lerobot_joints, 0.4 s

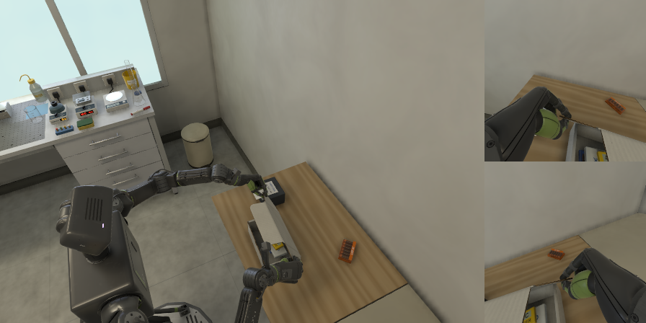R joints 47 39 -45 108 23 -67 104, 607 -151 1032, 45 59 -67, 80 -60 1, 0, tips 9 44 122, 16 53 125, 6 45 63, -10 42 56, -22 41 51. L joints 51 39 -43 92 44 -53 79, 646 155 1036, 29 -68 -67, -92 -40 0, 0, tips 9 -44 121, 19 -52 124, 6 -44 64, -10 -41 57, -22 -41 52. Torso joints 461. Base. Camera 266 -598 2106, 25 66 -71, 91 -41 -5
{"right_j1.pos": 46.6, "right_j2.pos": 39.5, "right_j3.pos": -44.7, "right_j4.pos": 107.8, "right_j5.pos": 23.1, "right_j6.pos": -66.6, "right_j7.pos": 104.3, "right_grip.pos": 0, "right_thumb_x.pos": 8.6, "right_thumb_y.pos": 43.7, "right_thumb_z.pos": 122.2, "right_index_x.pos": 16.4, "right_index_y.pos": 53.0, "right_index_z.pos": 125.5, "right_middle_x.pos": 6.2, "right_middle_y.pos": 44.6, "right_middle_z.pos": 62.5, "right_ring_x.pos": -9.6, "right_ring_y.pos": 41.7, "right_ring_z.pos": 56.5, "right_little_x.pos": -21.6, "right_little_y.pos": 41.4, "right_little_z.pos": 51.1, "left_j1.pos": 51.3, "left_j2.pos": 38.6, "left_j3.pos": -42.7, "left_j4.pos": 92.5, "left_j5.pos": 44.1, "left_j6.pos": -53.5, "left_j7.pos": 79.1, "left_grip.pos": 0, "left_thumb_x.pos": 8.9, "left_thumb_y.pos": -44.1, "left_thumb_z.pos": 121.0, "left_index_x.pos": 18.7, "left_index_y.pos": -51.7, "left_index_z.pos": 124.5, "left_middle_x.pos": 6.5, "left_middle_y.pos": -44.2, "left_middle_z.pos": 64.0, "left_ring_x.pos": -9.6, "left_ring_y.pos": -41.0, "left_ring_z.pos": 57.0, "left_little_x.pos": -21.7, "left_little_y.pos": -41.1, "left_little_z.pos": 51.8, "t1.pos": 460.6, "forward.pos": 0.0, "left.pos": 0.0, "turn_left.pos": 0.0}

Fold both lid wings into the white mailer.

{"right_j1.pos": 42.0, "right_j2.pos": 30.5, "right_j3.pos": -45.3, "right_j4.pos": 110.5, "right_j5.pos": 4.1, "right_j6.pos": -75.0, "right_j7.pos": 119.0, "right_grip.pos": 0, "right_thumb_x.pos": 16.5, "right_thumb_y.pos": 58.7, "right_thumb_z.pos": 116.3, "right_index_x.pos": 20.2, "right_index_y.pos": 32.8, "right_index_z.pos": 116.4, "right_middle_x.pos": 6.1, "right_middle_y.pos": 44.7, "right_middle_z.pos": 62.3, "right_ring_x.pos": -9.9, "right_ring_y.pos": 42.5, "right_ring_z.pos": 56.1, "right_little_x.pos": -21.3, "right_little_y.pos": 41.4, "right_little_z.pos": 51.0, "left_j1.pos": 42.2, "left_j2.pos": 33.5, "left_j3.pos": -39.2, "left_j4.pos": 104.2, "left_j5.pos": 17.3, "left_j6.pos": -62.6, "left_j7.pos": 105.2, "left_grip.pos": 0, "left_thumb_x.pos": 19.7, "left_thumb_y.pos": -53.9, "left_thumb_z.pos": 117.3, "left_index_x.pos": 19.7, "left_index_y.pos": -34.6, "left_index_z.pos": 116.4, "left_middle_x.pos": 6.3, "left_middle_y.pos": -44.8, "left_middle_z.pos": 62.2, "left_ring_x.pos": -9.8, "left_ring_y.pos": -43.2, "left_ring_z.pos": 55.5, "left_little_x.pos": -21.5, "left_little_y.pos": -41.2, "left_little_z.pos": 51.3, "t1.pos": 460.7, "forward.pos": 0.0, "left.pos": 0.0, "turn_left.pos": 0.0}
